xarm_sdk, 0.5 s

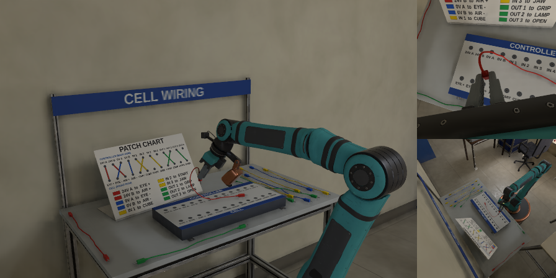R 500 58 199, 52 22 -83, 41 -91 1, 11. Camera -681 878 694, 79 -57 -24, -59 -81 -2
arm.set_servo_cartesian([499.7, 58.2, 198.9, 179.2, -34.0, 24.4])
arm.set_gripper_position(83)

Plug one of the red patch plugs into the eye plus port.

arm.set_servo_cartesian([481.3, 157.4, 114.5, 180.3, -39.6, 27.9])
arm.set_gripper_position(3)
